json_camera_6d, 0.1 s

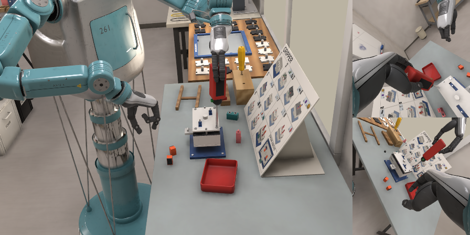R -86 29 1157, 9 86 51, 91 -28 30, 17, tips 15 24 124, 15 69 125, 7 44 74. L 127 -132 1188, 9 86 51, 4 -51 86, 37, tips 21 -21 124, 23 -75 126, 6 -70 125. Base. Camera 1599, -9 -86 -51
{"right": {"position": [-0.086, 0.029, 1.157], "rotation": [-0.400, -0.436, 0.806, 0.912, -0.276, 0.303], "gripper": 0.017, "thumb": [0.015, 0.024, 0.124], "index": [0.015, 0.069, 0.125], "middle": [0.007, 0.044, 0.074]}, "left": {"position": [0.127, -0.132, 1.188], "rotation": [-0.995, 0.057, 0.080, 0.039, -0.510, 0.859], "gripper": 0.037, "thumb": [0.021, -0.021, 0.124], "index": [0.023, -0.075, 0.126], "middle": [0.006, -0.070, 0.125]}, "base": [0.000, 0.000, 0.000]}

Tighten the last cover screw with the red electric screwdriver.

{"right": {"position": [-0.086, 0.029, 1.157], "rotation": [-0.400, -0.436, 0.806, 0.912, -0.276, 0.303], "gripper": 0.018, "thumb": [0.015, 0.024, 0.124], "index": [0.015, 0.069, 0.125], "middle": [0.007, 0.044, 0.074]}, "left": {"position": [0.127, -0.126, 1.191], "rotation": [-0.995, 0.054, 0.082, 0.043, -0.515, 0.856], "gripper": 0.021, "thumb": [0.018, -0.044, 0.118], "index": [0.022, -0.059, 0.122], "middle": [0.006, -0.063, 0.123]}, "base": [0.000, 0.000, 0.000]}
